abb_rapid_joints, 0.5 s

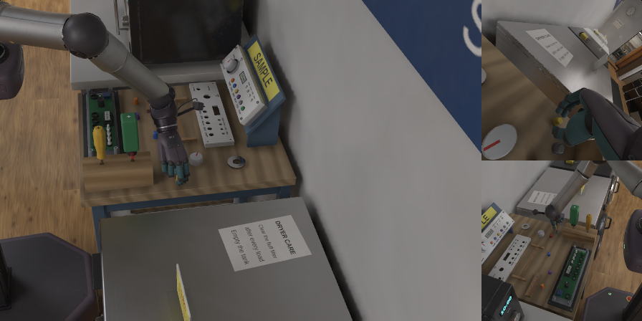R joints 41 81 38 87 71 -64 -39, 537 -215 23, -1 0 -100, 11 -99 0, 24, tips 15 27 125, 24 66 126, 7 66 126, -10 40 66, -22 39 59. Torso joints 885. Base. Camera 297 -1507 1209, 24 72 -65, 96 -27 5
MoveAbsJ [40.5,81.5,37.6,86.6,71.2,-63.8,-39.4], vmax, fine, tool0;
g_MoveTo 24.5;
Set_thumb [15.2,26.8,124.7];
Set_index [24.2,66.2,125.7];
Set_middle [6.5,66.3,125.7];
Set_ring [-10.2,40.0,65.9];
Set_little [-21.7,39.1,59.4];
Set_torso [884.9];
Set_base [0.0,0.0,0.0];

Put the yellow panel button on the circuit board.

MoveAbsJ [40.5,81.6,37.6,86.5,71.1,-63.8,-39.3], vmax, fine, tool0;
g_MoveTo 6.8;
Set_thumb [15.3,36.7,124.8];
Set_index [23.6,55.1,125.9];
Set_middle [6.5,56.2,125.9];
Set_ring [-10.2,40.1,65.5];
Set_little [-21.5,39.1,59.5];
Set_base [0.2,0.2,0.0];
